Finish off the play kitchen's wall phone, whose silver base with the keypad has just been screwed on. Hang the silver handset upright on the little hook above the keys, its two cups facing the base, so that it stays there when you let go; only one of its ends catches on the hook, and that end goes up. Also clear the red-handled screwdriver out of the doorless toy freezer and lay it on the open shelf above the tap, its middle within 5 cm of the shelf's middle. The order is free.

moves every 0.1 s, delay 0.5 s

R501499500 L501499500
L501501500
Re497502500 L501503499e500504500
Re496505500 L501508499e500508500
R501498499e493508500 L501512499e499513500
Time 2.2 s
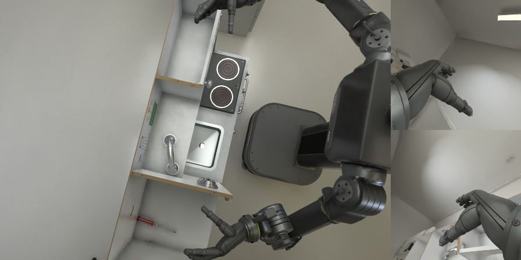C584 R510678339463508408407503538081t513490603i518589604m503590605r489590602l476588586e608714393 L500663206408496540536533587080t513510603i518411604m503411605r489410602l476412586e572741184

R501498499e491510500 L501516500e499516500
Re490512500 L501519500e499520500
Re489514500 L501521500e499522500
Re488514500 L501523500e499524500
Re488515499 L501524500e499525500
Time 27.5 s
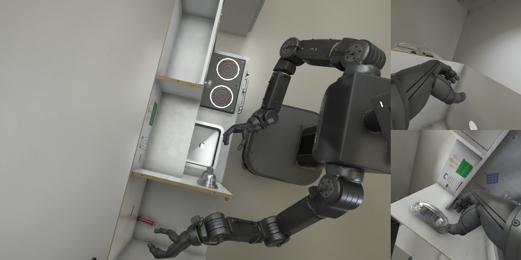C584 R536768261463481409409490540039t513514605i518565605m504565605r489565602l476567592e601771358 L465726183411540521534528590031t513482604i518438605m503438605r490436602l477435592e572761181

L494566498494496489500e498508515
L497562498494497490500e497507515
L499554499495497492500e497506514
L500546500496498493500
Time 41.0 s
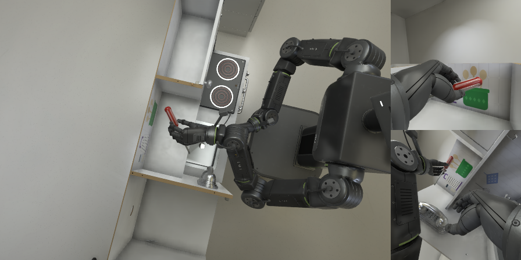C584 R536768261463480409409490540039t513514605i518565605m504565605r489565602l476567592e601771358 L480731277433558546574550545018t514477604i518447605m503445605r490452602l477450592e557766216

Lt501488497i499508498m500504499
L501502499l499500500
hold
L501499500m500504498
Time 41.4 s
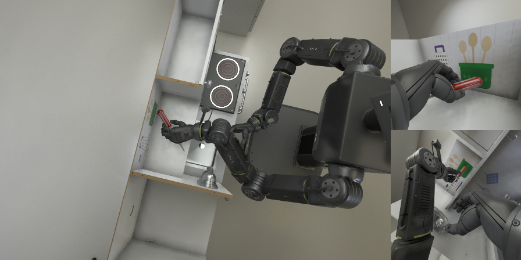C584 R536768261463480409409490540039t513514605i518565605m504565605r489565602l476567592e601771358 L473749278443571541580535549018t514477604i518447605m503445605r490452602l477450592e558767222

hold
L501500500
L501502500
L501504500
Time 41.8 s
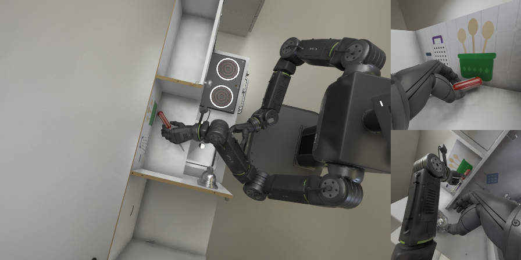C584 R536768261463480409409490540039t513514605i518565605m504565605r489565602l476567592e601771358 L473754278444572540580534549019t514477604i517447606m503445606r490452602l477450592e560768222

L501505500
L501505499
L501505499
L501504499
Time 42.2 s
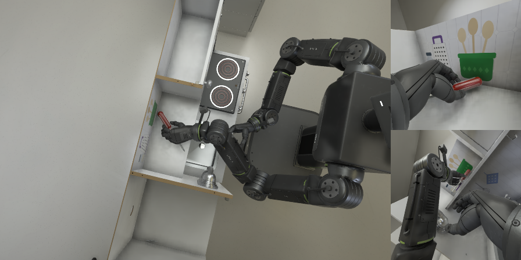C584 R536768261463480409409490540039t513514605i518565605m504565605r489565602l476567592e601771358 L473754278444572540580534549019t514478604i517447606m503445605r490452602l476450592e560768222

L501504500
L501499500t500485496i500509497l501500500
hold
Lt500484496i500511497m501506499r500503500l501502500
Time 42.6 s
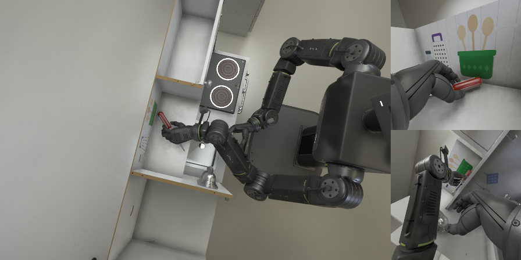C584 R536768261463480409409490540039t513514605i518565605m504565605r489565602l476567592e601771358 L473756278444572540580535549019t514478604i517447606m503445605r490452602l476450592e561769221

Lr500502500
hold
hold
Lt500489497i500506498m500503498r500501500
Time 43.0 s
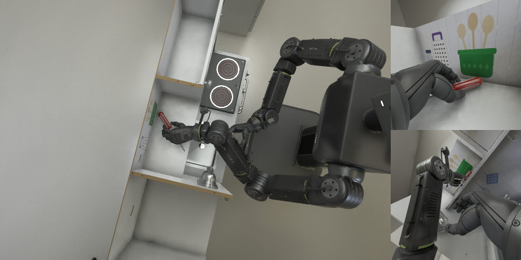C584 R536768261463480409409490540039t513514605i518565605m504565605r489565602l476567592e601771358 L473756278444572540580535549019t514477604i517447606m503445605r490451602l476450592e561769221

Lt500498500i500501500m500501500r500501500l500499500
Lt500501500i500499500m500499500r500499500
Lt500501500i500498500m500498500r500498500l500498500
Lt500501500i500498500m500497500r500497500l500497500
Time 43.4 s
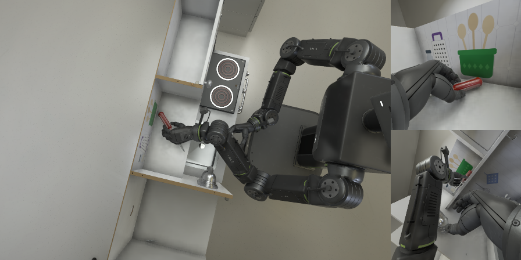C584 R536768261463480409409490540039t513514605i518565605m504565605r489565602l476567592e601771358 L473756278444572540580535549018t514478605i518448606m504446606r490452602l477451592e561769221

L500499500t500502500i500497500m500497500r500496500l500497500
Lt500506500i500491500m500493500r500489500l500493500
Li500492499l499488500
Lt499504499i500495499r500491500l500489500
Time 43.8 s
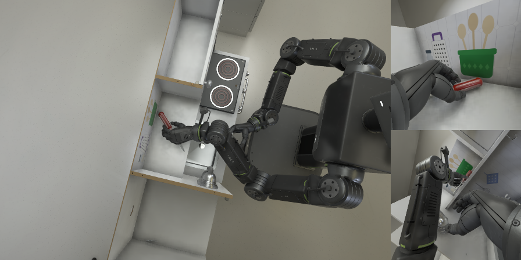C584 R536768261463480409409490540039t513514605i518565605m504565605r489565602l476567592e601771358 L473756278444572540580535549022t514480605i518446606m504445606r490452602l477450592e561769221

Lm500499499
hold
hold
Lt498502500e495496494
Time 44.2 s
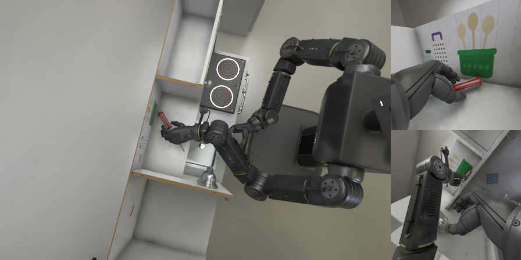C584 R536768261463480409409490540039t513514605i518565605m504565605r489565602l476567592e601771358 L473756278444572540580535549030t514483605i518440606m504439606r490444602l477444592e561769221

L501499500e484486479
L501499500e474475466
Le468465461
Le468459463
Lt500501501e469455467
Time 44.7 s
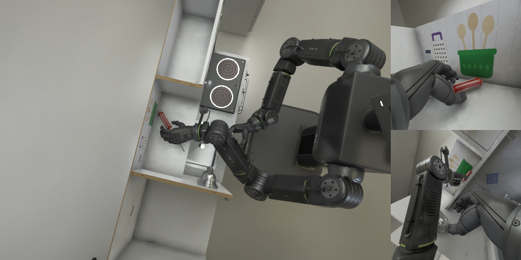C584 R536768261463480409409490540039t513514605i518565605m504565605r489565602l476567592e601771358 L473756278444572540580534549035t513485604i518437605m504437605r490437602l477435592e561769221

Le471452472
Le473451478
L501502501t500499500
L501501501500500500500t500498500
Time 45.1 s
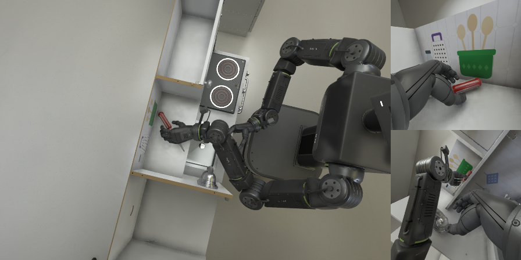C584 R536768261463480409409490540039t513514605i518565605m504565605r489565602l476567592e601771358 L473756278443572540580535549036t512486604i518437605m504437605r490437602l477435592e554762212

L501501501
Lt499499500
hold
Le503504503
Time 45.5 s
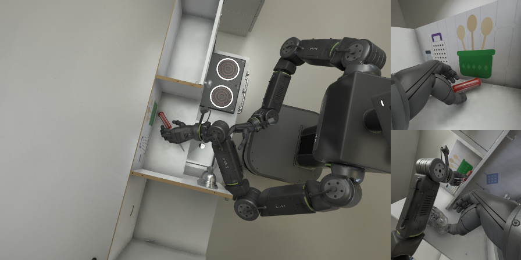C584 R536768261463480409409490540039t513514605i518565605m504565605r489565602l476567592e601771358 L473756278444572540580535549036t513486605i518437605m504437605r490437602l477435592e548754206

Le511516511
Lt498500499e519526520
Le525531528
L501499500e528531533
L501500499t500501500e525526532
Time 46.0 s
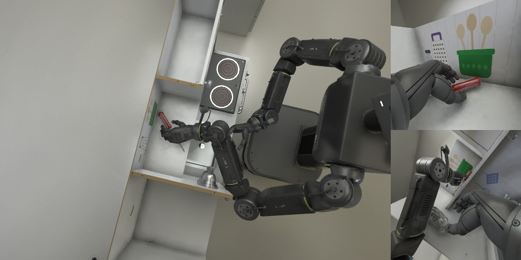C584 R536768261463480409409490540039t513514605i518565605m504565605r489565602l476567592e601771358 L473756278444572541580535549034t513484605i518437605m504437605r490437602l477435592e549755207

Le517516522
hold
Lt500501501
hold
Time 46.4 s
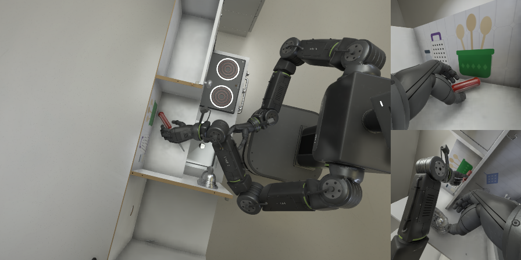C584 R536768261463480409409490540039t513514605i518565605m504565605r489565602l476567592e601771358 L473756279444572541580534549033t512483604i518437605m504437605r490437602l477435592e554762212

hold
hold
R500499500
R500495500e500496500 L501495500e500495500
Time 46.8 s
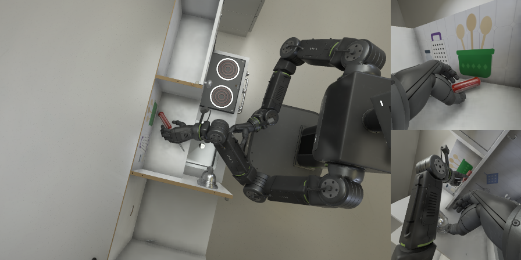C584 R536768261463480409409490540039t513514605i518565605m504565605r489565602l476567592e601771358 L473756279444572541580534549034t513484604i518437605m504437605r490437602l477435592e560768220

R501488500e500488500 L501488500e500488500
R501479500e500480500 L501478500e499479500
R501471500e499475501 L501470500e498474501
R501468500e499473501 L501468500e498472502
R501468500e499473501 L501469500e498472502
R501472500e500474500 L501471500e499473501
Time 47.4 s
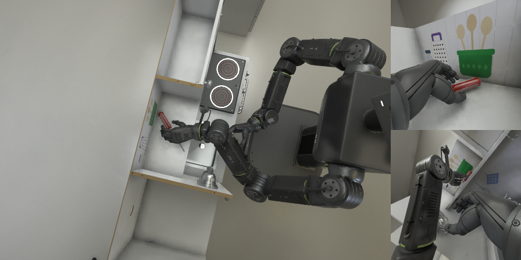C584 R536767261463480409409490540039t513514605i518565605m504565605r489565602l476567592e601770358 L473755278444572540580535549034t513484605i518437605m504437605r490437602l477435592e560768220

R501473500e500474500 L501472500e499474501
R501475500e500474500 L501474500e500474500
R501474500e499474500 L501474500e500474500
R501475500e499474500 L501475500e500474500
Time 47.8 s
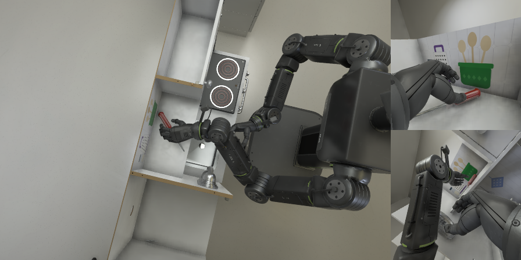C584 R536757261463480409409490540039t513514605i518565605m504565605r489565602l476567592e601763358 L473746278444572540580535549034t513484605i518437605m504437605r490437602l477435592e560760221

R501477500e500475499 L501476500e501475500
R501482500e500477499 L501482500e502477499
hold
L500496500
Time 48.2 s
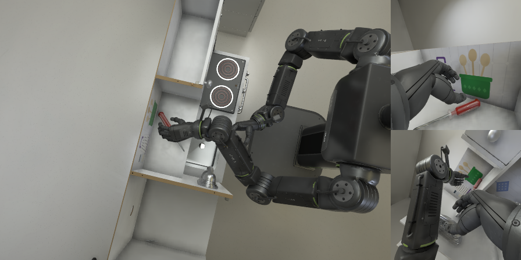C584 R536748261463480409409490540039t513514605i518565605m504565605r489565602l476567592e601754358 L473737278444572540580535549034t513484605i518437605m504437605r490437602l477435592e560751221

hold
hold
hold
hold
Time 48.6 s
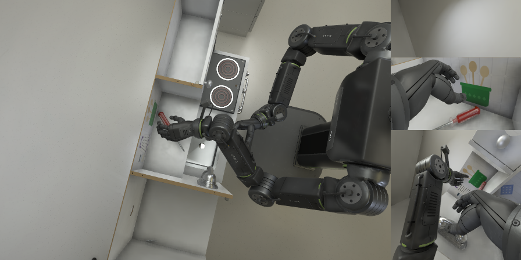C584 R536741261463480409409490540039t513514605i518565605m504565605r489565602l476567592e601745358 L473729279444572540580535549034t513484605i518437605m504437605r490437602l477435592e560742221

hold
hold
hold
hold
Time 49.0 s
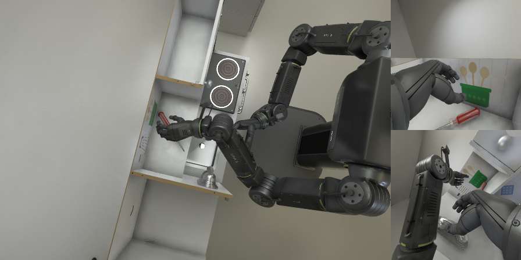C584 R536741261463480409409490540039t513514605i518565605m504565605r489565602l476567592e601744358 L473729279444572540580535549034t513484605i518437605m504437605r490437602l477435592e560741220

hold
hold
hold
hold
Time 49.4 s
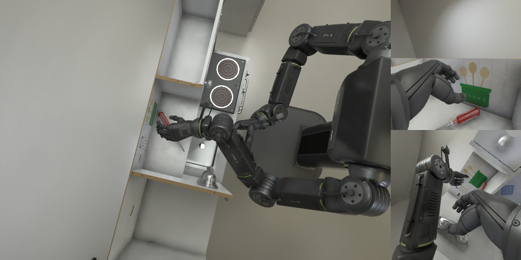C584 R536741261463480409409490540039t513514605i518565605m504565605r489565602l476567592e601744358 L473729279444572540580535549034t513484605i518437605m504437605r490437602l477435592e560741220

hold
hold
hold
hold
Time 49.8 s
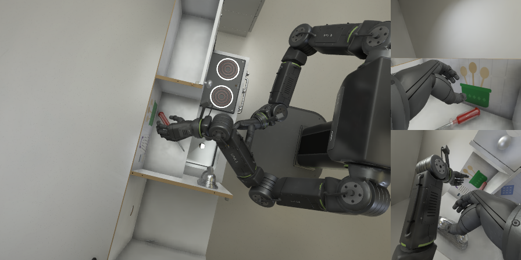C584 R536741261463480409409490540039t513514605i518565605m504565605r489565602l476567592e601744358 L473729279444572540580535549034t513484605i518437605m504437605r490437602l477435592e560741220

done
